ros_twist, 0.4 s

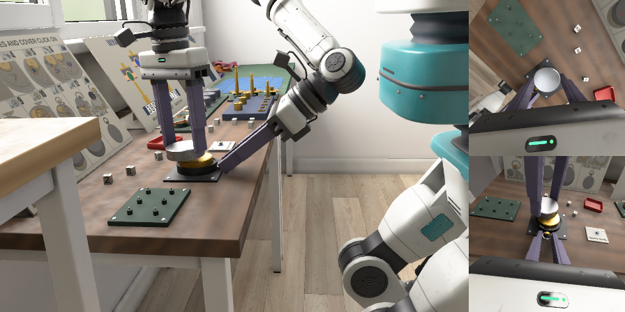R 433 61 19, 79 -5 -62, -7 -100 0, 24. L 510 70 62, -4 0 -100, 82 -57 -3, 69. Base. Camera 337 804 272, 11 -95 -31, -99 -9 -6

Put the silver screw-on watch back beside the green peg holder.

right_twist: {linear: {x: 0.000, y: 0.000, z: 0.000}, angular: {x: 0.00, y: 0.00, z: 0.00}}
right_gripper: {position: 0.014}
left_twist: {linear: {x: 0.054, y: 0.048, z: 0.000}, angular: {x: -0.02, y: -0.02, z: -0.72}}
left_gripper: {position: 0.060}
cmd_vel: {linear: {x: 0.000, y: 0.000}, angular: {z: 0.000}}
